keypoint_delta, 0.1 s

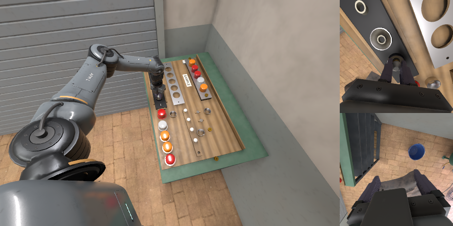R 357 564 -228, 0 100 0, 57 0 -82, 94. L -80 772 572, 0 100 0, 89 0 -46, 23. Base. Head 55 61. Camera 831, 0 87 48, 100 0 0

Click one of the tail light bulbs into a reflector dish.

R500500500 L500500500514499494487499507 B500500500
